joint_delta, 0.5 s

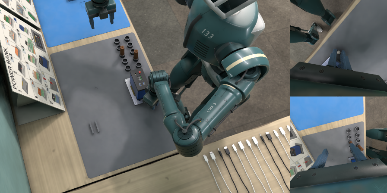R joints 125 55 -122 114 -73 81 -38, 411 -251 184, -1 0 -100, -100 0 1, 70. L joints 87 32 -112 127 -107 74 38, 301 93 16, 0 1 -100, 87 50 1, 14. Torso joints 413. Base. Camera 662 723 1432, -21 -42 -88, -93 35 6

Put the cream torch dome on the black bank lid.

L513503512509519510499486
